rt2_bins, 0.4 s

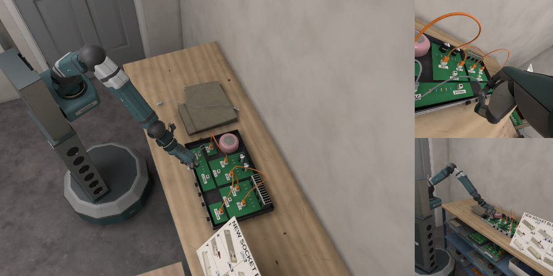R 228 -639 120, 0 -18 -98, 29 -94 17, 2, tips 19 34 107, 18 56 108, 6 45 62. Base. Camera -188 -1208 1410, 37 41 -83, 74 -67 0

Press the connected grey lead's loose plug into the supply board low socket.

0 147 119 126 149 81 81 255 128 128 128 128 128 128 128 128 128 128 128 128
